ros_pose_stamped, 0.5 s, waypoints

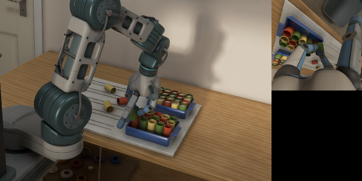R 373 -252 115, 12 15 -98, 13 98 17, 0, tips 0 -7 157, 118 0 143, 0 11 157, -115 0 145. Base. Camera -736 -620 764, 85 29 -44, 37 -93 9
pose: {position: {x: 0.3725, y: -0.2523, z: 0.1153}, orientation: {x: 0.071, y: 0.993, z: 0.081, w: 0.055}}
gripper: {position: 0.0000}
thumb: {thumb_x: 0.0000, thumb_y: -0.0070, thumb_z: 0.1572}
index: {index_x: 0.1182, index_y: 0.0000, index_z: 0.1434}
middle: {middle_x: 0.0000, middle_y: 0.0114, middle_z: 0.1570}
ring: {ring_x: -0.1154, ring_y: 0.0000, ring_z: 0.1452}
base: {forward: 0.0000, left: 0.0000, turn_left: 0.000}

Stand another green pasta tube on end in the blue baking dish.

pose: {position: {x: 0.3727, y: -0.2534, z: 0.1030}, orientation: {x: 0.073, y: 0.994, z: 0.041, w: 0.063}}
thumb: {thumb_x: 0.0000, thumb_y: -0.0063, thumb_z: 0.1560}
index: {index_x: 0.1188, index_y: 0.0000, index_z: 0.1434}
middle: {middle_x: 0.0000, middle_y: 0.0090, middle_z: 0.1559}
ring: {ring_x: -0.1153, ring_y: 0.0000, ring_z: 0.1453}
